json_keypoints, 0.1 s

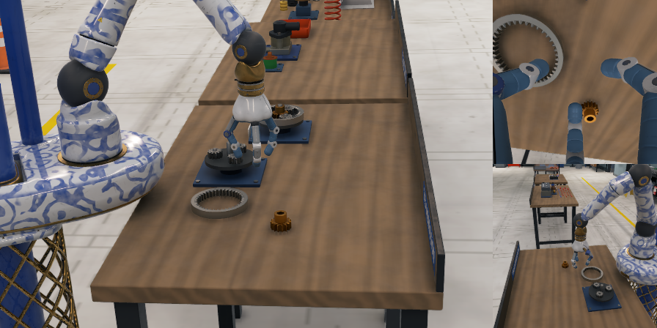R 406 -142 119, 0 2 -100, 73 -68 -1, 61, tips 0 -39 146, 34 19 146, -33 19 147. Base. Camera -162 -1794 821, 29 88 -38, 94 -34 -6
{"arm": {"points": [406.2, -143.9, 238.9, 376.2, -114.1, 119.5, 435.4, -169.4, 118.3], "thumb": [0.0, -38.5, 146.2], "index": [33.6, 19.3, 146.2], "middle": [-32.9, 19.3, 146.7]}, "base": [0.0, 0.0, 0.000]}

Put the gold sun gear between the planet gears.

{"arm": {"points": [406.8, -197.6, 228.7, 379.7, -166.2, 109.0, 434.0, -226.6, 108.4], "thumb": [0.0, -39.3, 146.2], "index": [34.3, 19.5, 146.3], "middle": [-33.5, 19.2, 146.5]}, "base": [0.1, 0.0, 0.000]}
